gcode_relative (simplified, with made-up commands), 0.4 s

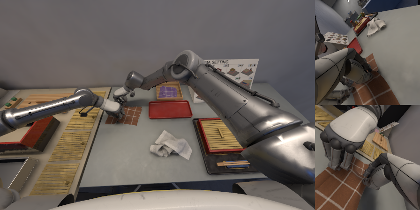R 632 216 869, -4 3 -100, 7 100 3, 0, tips 17 42 134, 24 58 135, 6 58 135, -11 53 131. L 533 225 868, 13 -4 -99, 7 100 -3, 0, tips 17 -43 134, 25 -57 135, 6 -57 135, -11 -52 131. Base. Head -3 50. Camera 133 -1 1452, 64 -3 -77, -5 -100 0

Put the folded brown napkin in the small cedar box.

T1 G91 G1 X-0.7 Y0.1 Z4.4
T2 G91 G1 X0.1 Y-0.1 Z4.4
T2 M100 (thumb) -0.1 -0.9 -0.6
